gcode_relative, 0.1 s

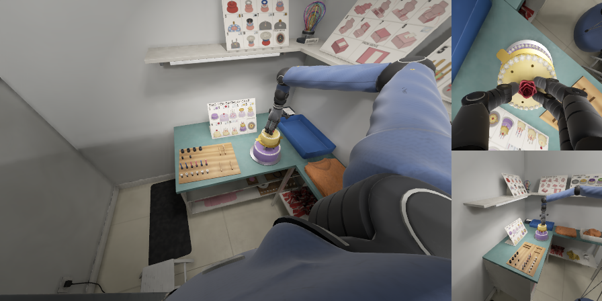R 692 -715 243, -1 0 -100, -32 95 0, 25, tips 0 -26 176, 15 22 178, -15 22 178. Base. Camera 127 -49 911, 60 -32 -73, -48 -88 0

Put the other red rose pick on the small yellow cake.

G91 G1 X0.0 Y0.0 Z0.0 A0.0 B0.0 C0.0 S9.9
